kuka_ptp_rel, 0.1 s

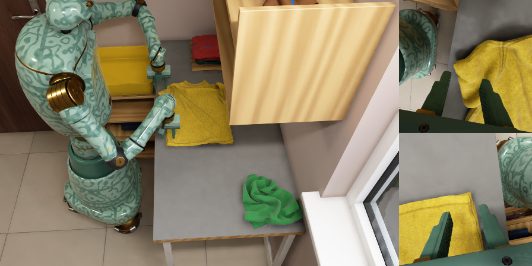R joints 28 20 -34 111 143 158 67, 398 -160 863, -1 0 -100, -100 5 1, 37. L joints 76 40 -98 116 95 -95 16, 377 149 871, 1 0 -100, 100 -5 1, 39. Torso joints 356. Base. Camera 430 -1213 2193, 6 62 -78, 99 -10 0

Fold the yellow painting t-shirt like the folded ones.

R: PTP_REL {A1 -1.55, A2 -1.25, A3 1.25, A4 -1.04, A5 -0.42, A6 -2.26, A7 -0.17}
L: PTP_REL {A1 -1.28, A2 -0.21, A3 -0.21, A4 -0.93, A5 -1.62, A6 0.94, A7 -0.70}
